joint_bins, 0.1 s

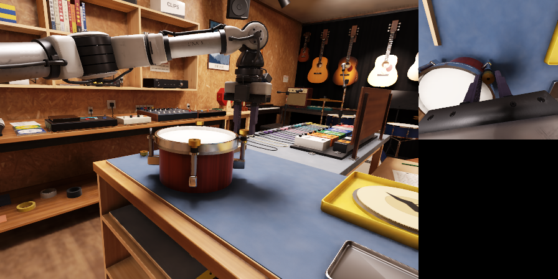R joints -22 100 84 60 -96 -100 128, 880 -93 152, 0 -1 -100, 23 -97 1, 31. Torso joints 585. Base. Camera 394 -431 263, 70 67 -24, 70 -71 5

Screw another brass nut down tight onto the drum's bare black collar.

128 128 128 128 128 128 128 81 128 128 128 128
